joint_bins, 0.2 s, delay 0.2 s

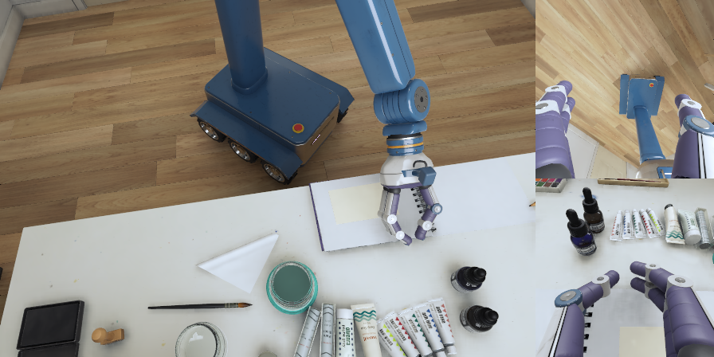R joints 97 14 56 73 27 32, 761 -486 52, 56 -57 -61, -67 -74 8, 13, tips 0 -16 145, 12 15 147, -12 15 146. L joints 161 0 84 0 -76 90, 547 225 418, 0 0 -100, 0 -100 0, 126, tips 0 75 145, 12 -74 147, -12 -74 147. Torso joints 701. Camera 719 -776 661, -35 33 -88, 79 61 -8

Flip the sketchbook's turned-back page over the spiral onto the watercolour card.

120 127 121 130 127 128 27 128 128 128 128 128 128 128 128 128 128 128 128 128 128 128 255 128 128 128 128 128 128 128 128 128 128
